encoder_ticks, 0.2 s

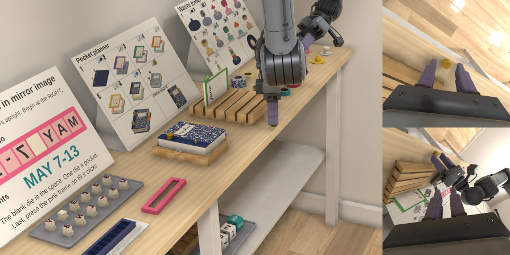R joints 9 80 -91 115 9 29 49, 143 -203 171, 18 90 -41, -77 39 50, 20. L joints -8 9 -68 94 28 -81 62, 159 -39 27, 0 0 -100, -36 93 0, 43. Torso joints 691. Base. Camera -454 1442 770, 47 -77 -43, -87 -48 -9
2145,2954,1013,3360,2147,2374,2609,20,1955,2152,1273,3115,2365,1125,2749,43,691,0,0,2048

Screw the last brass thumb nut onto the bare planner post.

2145,2954,1013,3360,2147,2374,2609,20,1944,2141,1288,3084,2355,1153,2744,3,691,0,0,2048
